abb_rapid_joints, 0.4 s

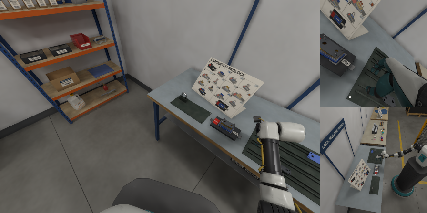R joints 21 24 87 9 -80 27, 516 -425 83, -9 5 -99, 86 -49 -11, 44, tips 15 17 125, 24 76 125, 6 76 125, -10 40 66, -21 39 60. Torso joints 441. Base. Camera 69 16 691, 66 18 -73, 26 -96 0
MoveAbsJ [20.8,23.9,87.0,9.0,-80.4,27.3], vmax, fine, tool0;
g_MoveTo 43.9;
Set_thumb [15.0,17.2,124.7];
Set_index [23.7,76.1,125.3];
Set_middle [6.0,76.2,124.8];
Set_ring [-9.9,40.3,66.1];
Set_little [-21.4,39.0,59.7];
Set_torso [441.3];
Set_base [0.0,0.0,0.0];

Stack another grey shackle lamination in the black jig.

MoveAbsJ [11.2,39.4,87.6,25.8,-74.6,29.1], vmax, fine, tool0;
g_MoveTo 43.7;
Set_thumb [15.3,17.4,123.9];
Set_index [23.7,76.2,125.3];
Set_middle [5.9,76.4,124.9];
Set_little [-21.4,39.2,59.8];
